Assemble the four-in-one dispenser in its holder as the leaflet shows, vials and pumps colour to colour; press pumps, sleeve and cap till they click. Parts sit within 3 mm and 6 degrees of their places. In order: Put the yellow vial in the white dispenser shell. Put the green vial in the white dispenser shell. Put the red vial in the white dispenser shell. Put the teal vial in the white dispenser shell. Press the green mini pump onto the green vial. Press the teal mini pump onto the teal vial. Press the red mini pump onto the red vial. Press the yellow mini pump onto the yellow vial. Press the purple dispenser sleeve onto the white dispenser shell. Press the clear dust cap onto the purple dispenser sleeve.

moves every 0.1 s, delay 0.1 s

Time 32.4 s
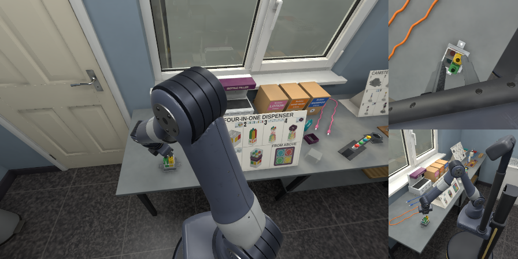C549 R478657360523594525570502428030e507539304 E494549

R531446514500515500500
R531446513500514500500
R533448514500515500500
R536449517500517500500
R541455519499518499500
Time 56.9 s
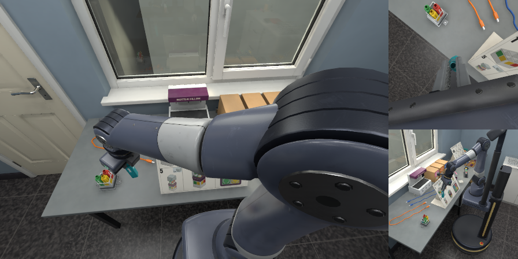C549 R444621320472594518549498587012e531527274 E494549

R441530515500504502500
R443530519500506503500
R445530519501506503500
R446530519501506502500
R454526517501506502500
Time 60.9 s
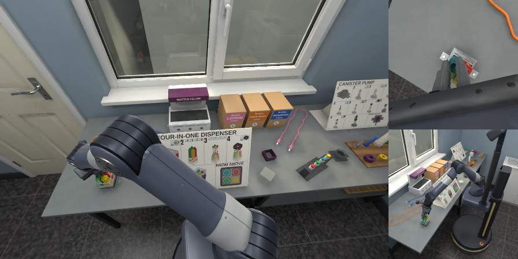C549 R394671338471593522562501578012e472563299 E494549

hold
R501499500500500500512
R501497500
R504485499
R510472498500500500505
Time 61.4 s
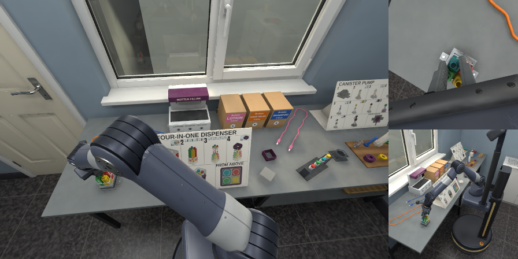C549 R394670338471593522562501578024e472563299 E494549

R527468499
R545470500500499499500
R556473501
R561475502499500499500
R562476502499501498500
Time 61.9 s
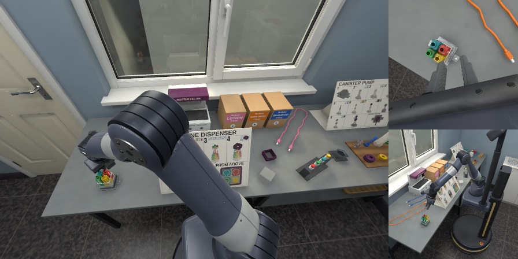C549 R414655339471593522561501579028e487547296 E494549

R563475502
R563476502500502498500
R563476502500503498500
R563476502499503498500
R563476502499504499500
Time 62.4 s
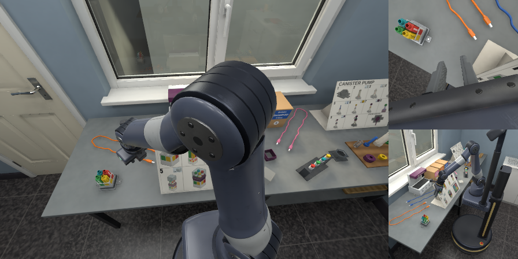C549 R448642340474594522564500577028e512533289 E494549

R562476502499506499500
R563475502500507498500
R564476503500508498500
R564477503500509499500
R564477503499511499500
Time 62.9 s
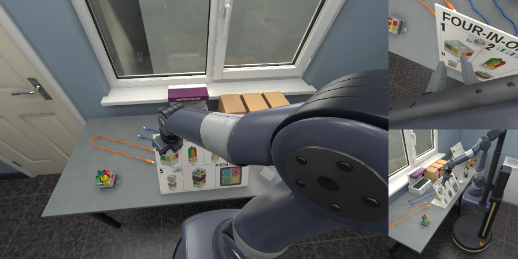C549 R484627342478595524574500567028e539526270 E494549

R564479504499512498500
R565482506499514498500
R566487506499516499500
R568491508500518499500
R568496509500519499500
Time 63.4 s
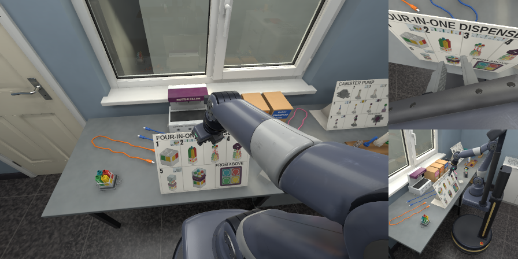C549 R515619345485595527588500548028e543528256 E494549

R567501511499518499500
R567505512499518498500
R567509514500517498500
R566513514500516499500
R566517514500514499500
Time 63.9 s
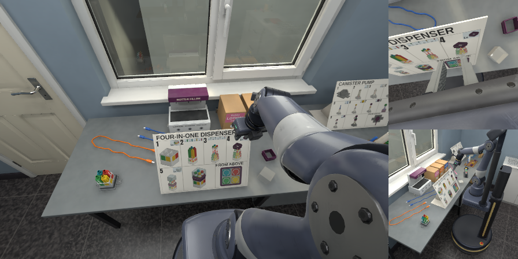C549 R550622351494595530598500518028e536527259 E494549

R565520514500513499500
R565522511500512499500
R565522509500511499500
R565523506500510499500
R564524504500509499500
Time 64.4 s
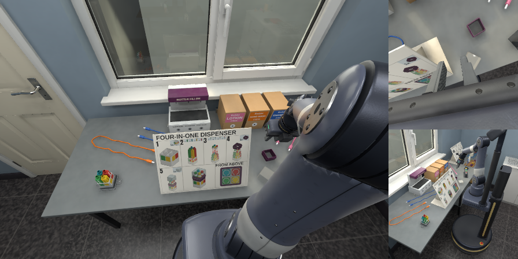C549 R584633357501595530600500496028e544527279 E494549

R564524502500508499500
R564524500500507499500
R564525498501506499500
R563525496501506499500
R562525493500505499500
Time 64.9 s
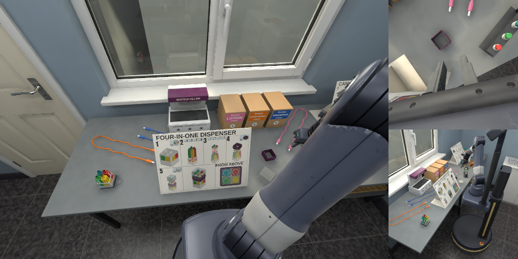C549 R617646357505595530599500483028e565534295 E494549

R561524490500505499500
R559524488501505499500
R553523487501504499500
R541518489
R528512492500502499500
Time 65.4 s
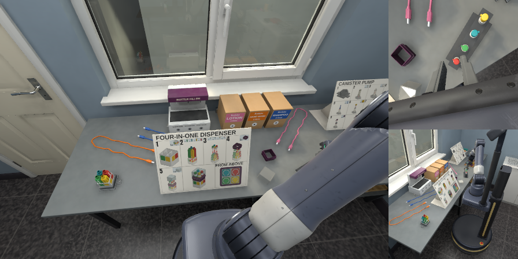C549 R647658352507595531597500476028e586546300 E494549

R517507495
R511504496
R505502498
hold
hold
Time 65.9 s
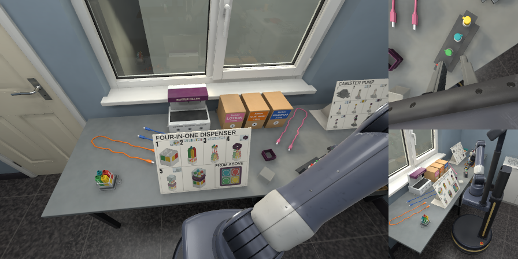C549 R654661350508595530597500474028e593551300 E494549

hold
hold
hold
R498499500
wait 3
R496510502500501500500
R493519503500502500500
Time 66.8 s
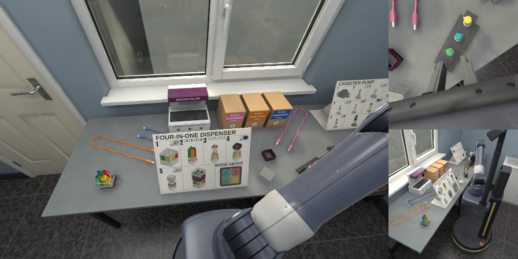C549 R654661350509595530597500474028e593551300 E494549

R494522505
R498519505500501500500
R500519505
R501517505
R501512504
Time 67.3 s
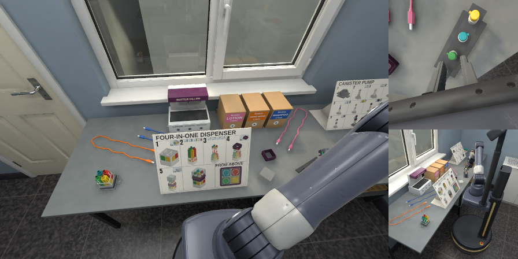C549 R652672352509595530596500472028e596556304 E494549

R500507502
hold
hold
R500499500501500500472
hold
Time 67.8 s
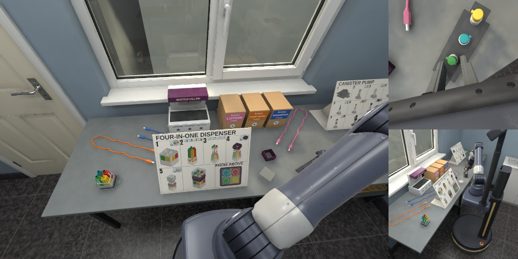C549 R653676353509595530596500472028e598558306 E494549

R499500500500500500500
R499499500
hold
hold
R499485500
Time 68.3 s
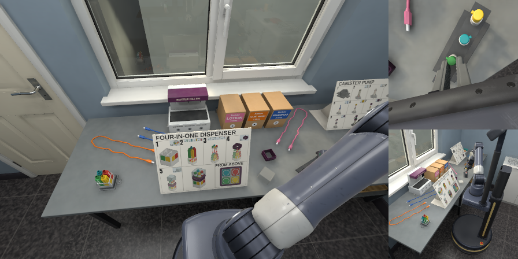C549 R653676354509595530596500472014e598559306 E494549

R499468500
R497452499500499500500
R493443500500498500500
R480442502499495500500
R465449506499491500500
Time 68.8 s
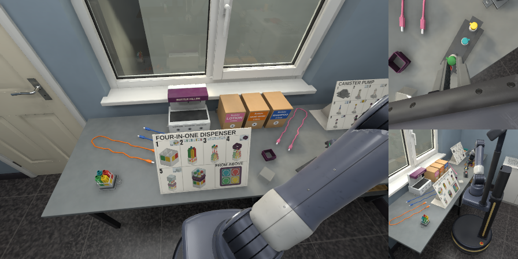C549 R651654354509595531597500474014e590549301 E494549

R452459510499487500500
R443469513500485501500
R439474512500484501500
R438475510500484501500
R438476507499484501500
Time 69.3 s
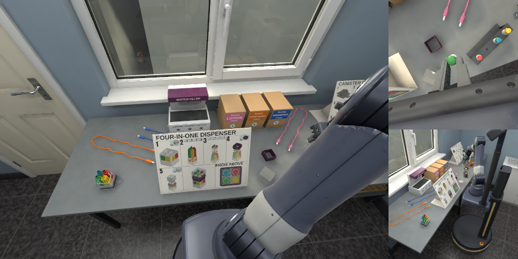C549 R623635359501595531600499499014e569536295 E494549

R437475505499483501500
R437476502500482501500
R437476499500482501500
R436476496500481500500
R437476495500480500500
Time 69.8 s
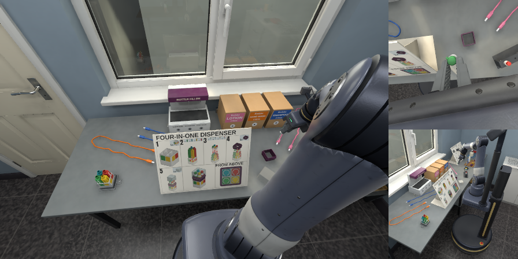C549 R590621360491595529595499531014e550528284 E494549

R436476493500479501500
R437478490499479501500
R438479487499478501500
R437480485500476501500
R436483484500475501500
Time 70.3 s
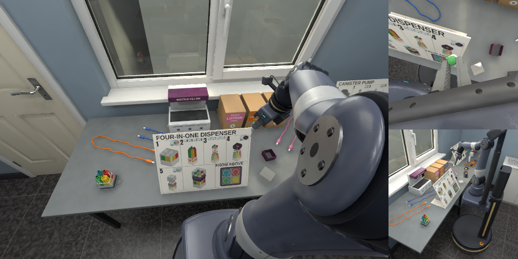C549 R556609355481596523576499565014e538526268 E494549

R436487485499474501500
R435492486499472501500
R435496486500471502500
R435500487500471502500
R435505489499472501500
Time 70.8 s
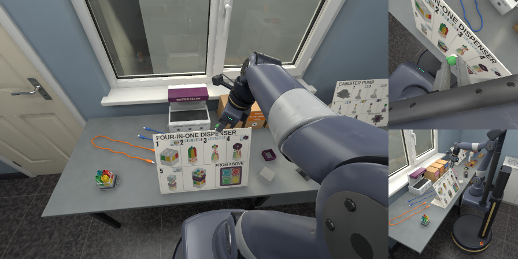C549 R518604345472596509530499595014e539527258 E494549

R434510491499472501500
R435514492500474501500
R436518494500475502500
R437522495500477502500
R438525496500479501500
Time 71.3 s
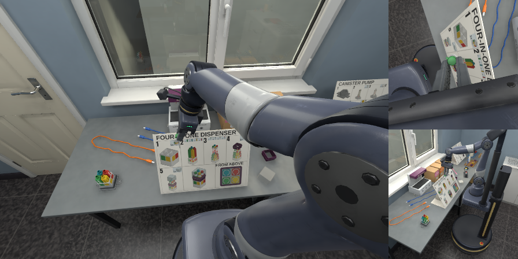C549 R487611341471596496486500599014e539526269 E494549

R437526495500480501500
R438525496500481501500
R438525496499483501500
R438525496499484501500
R438526496500485502500
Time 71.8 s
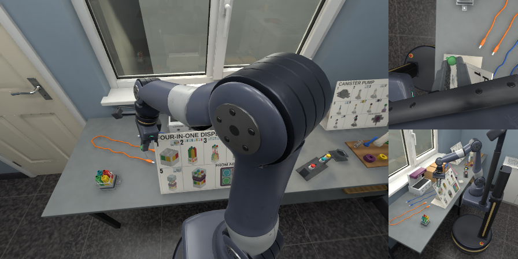C549 R454624338474595485453501588014e523530289 E494549

R440525496500486502500
R438526495500486501500
R439525496500487501500
R440525496500488501500
R443524496500490502500
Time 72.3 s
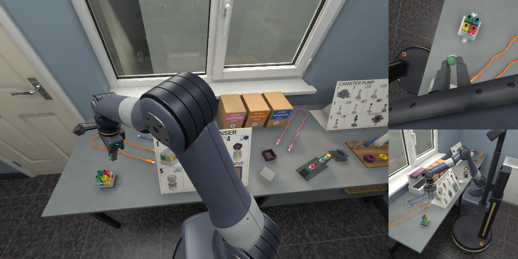C549 R421637335478595479432501573014e498543301 E494549

R449522496500491502500
R461517498500493501500
R474512498500496501500
R485506499500498501500
R490504499500498501500
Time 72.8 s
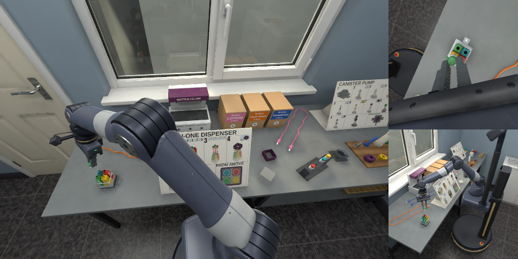C549 R400646334480595476423500564014e480559307 E494549

R495502499
hold
hold
R501500500
hold
hold
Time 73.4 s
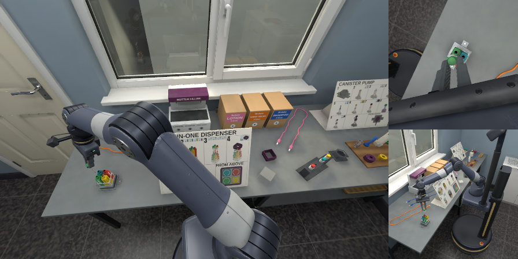C549 R398647334480595475422500563014e478561307 E494549

R502499500
hold
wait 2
R498504497
R495509496
R496513496
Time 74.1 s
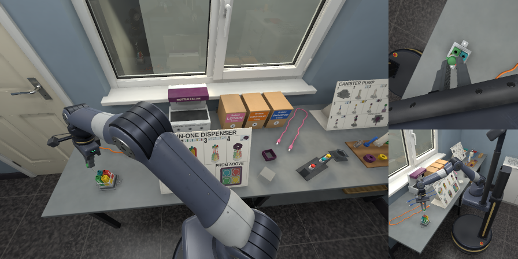C549 R397648333480595475422500563014e477562307 E494549

R499513499499501501500
R501515500497501503500
R502517502495500505500
R504516502493500506500
R504514502493500506500
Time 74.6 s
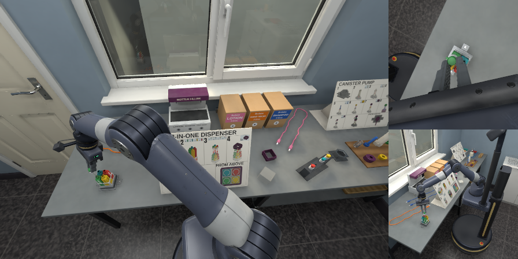C549 R396656333476593472423500563014e476565309 E494549

R503508501
R501502500
hold
hold
hold
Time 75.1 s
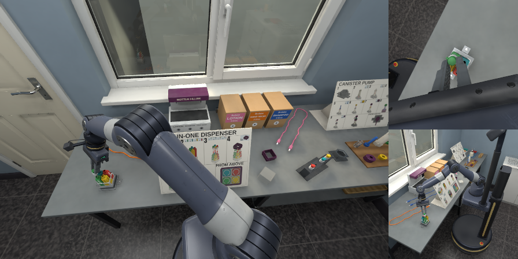C549 R397660334472590466423500564014e476567312 E494549

hold
R501504499
R501509499
R501510499
R501508499
R500505498
R500502498
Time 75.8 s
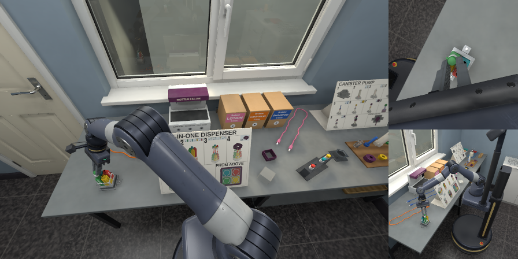C549 R397665334472590466423500564014e475570313 E494549

R500500499
R500500499
R499501498
hold
R500500499
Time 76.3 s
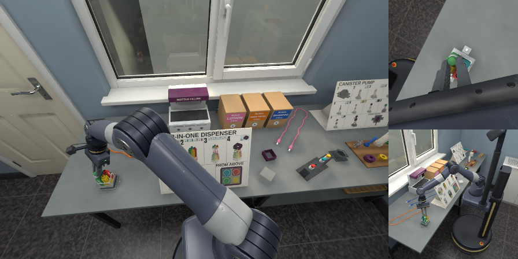C549 R396666333472590466423500564014e474570313 E494549

R500500499501500499500
R500500498502500498500
R501500499503500498500
R502500500504500497500
R502500500503500497500
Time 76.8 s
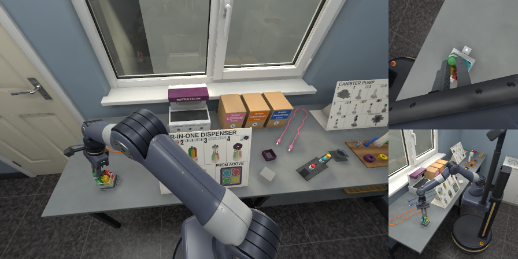C549 R396666333474591468423500563014e473570312 E494549

hold
R501499499501500500500
hold
hold
hold
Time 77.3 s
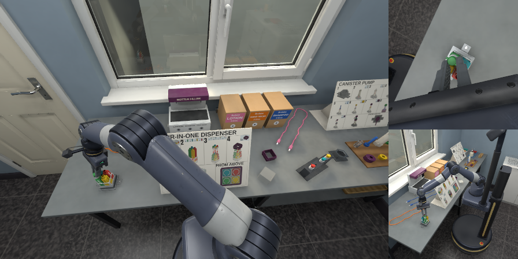C549 R396666333476593471423500563014e473570311 E494549

hold
R501502500502500498500
R501504500504500496500
R501505499
R501505499
R501506500
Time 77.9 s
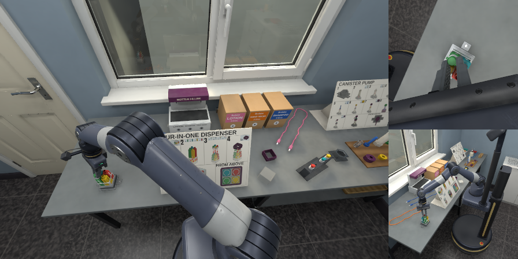C549 R396668333479594475423500563014e472571310 E494549

R501507500
hold
hold
hold
R502503500500500500510
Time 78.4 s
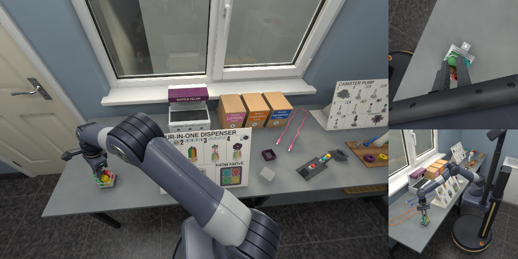C549 R396669333479594474423500563014e471571310 E494549

R502498500500500500507
R503484501
R508471501500501500506
R526467500500508498500
R544469498500516495500
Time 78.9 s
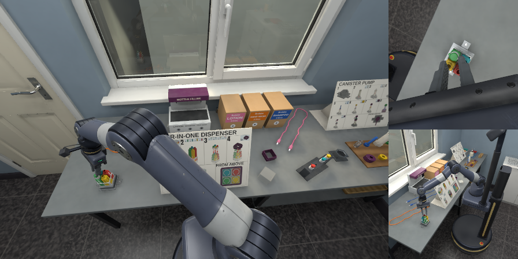C549 R399661333479594475424500565025e474567309 E494549

R554471496499521493500
R559472495499524493500
R561474496499525493500
R561474496499526493500
R562474496499527493500
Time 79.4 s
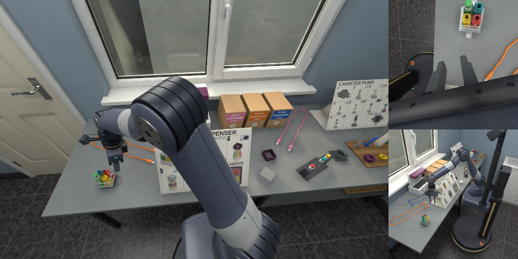C549 R428646332481596482458509590028e494545302 E494549

R562474496499527493500
R562476498499528493500
R562478502499530493500
R561481506500531494500
R560483509500532494500
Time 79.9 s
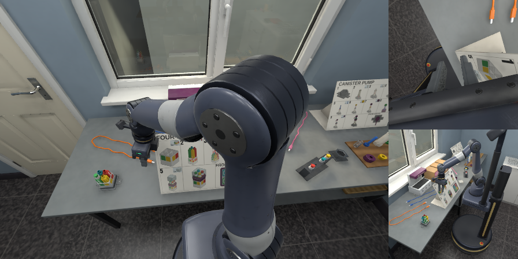C549 R461634332485598490511512599028e519531289 E494549

R557486512499532495500
R553489514499532495500
R550491516500532495500
R549493518500532496500
R548495520499533496500
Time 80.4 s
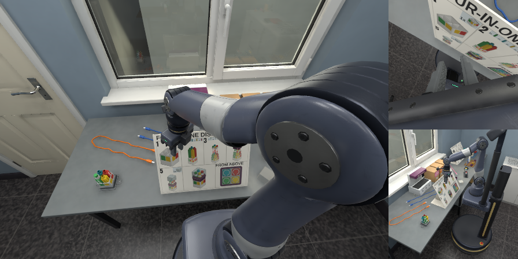C549 R489627339489599497566509575028e533527278 E494549

R546496522499532496500
R546497524500533496500
R546498523500532496500
R547499520500532496500
R549500515500532496500
